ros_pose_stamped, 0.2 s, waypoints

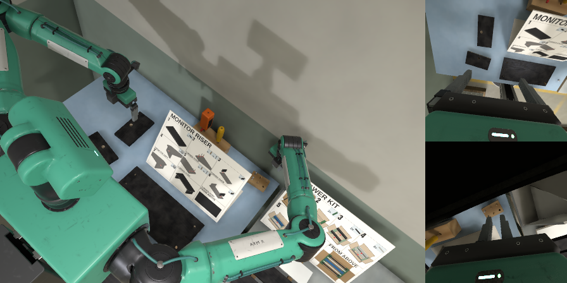R 727 -300 201, 12 -3 -99, -21 -98 0, 18. L 420 248 379, 0 0 -100, -1 -100 0, 110. Base. Camera 12 -323 1378, 45 21 -86, 63 -77 14
right_pose: {position: {x: 0.7270, y: -0.2998, z: 0.2005}, orientation: {x: 0.992, y: -0.106, z: 0.062, w: 0.006}}
right_gripper: {position: 0.0184}
left_pose: {position: {x: 0.4197, y: 0.2476, z: 0.3790}, orientation: {x: 1.000, y: -0.004, z: 0.001, w: 0.002}}
left_gripper: {position: 0.1100}
base: {forward: 0.0000, left: 0.0000, turn_left: 0.000}

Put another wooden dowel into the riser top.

right_pose: {position: {x: 0.7310, y: -0.2997, z: 0.1414}, orientation: {x: 0.992, y: -0.104, z: 0.066, w: 0.008}}
left_pose: {position: {x: 0.4193, y: 0.2474, z: 0.3789}, orientation: {x: 1.000, y: -0.004, z: 0.000, w: 0.001}}
base: {forward: 0.0001, left: -0.0001, turn_left: 0.000}
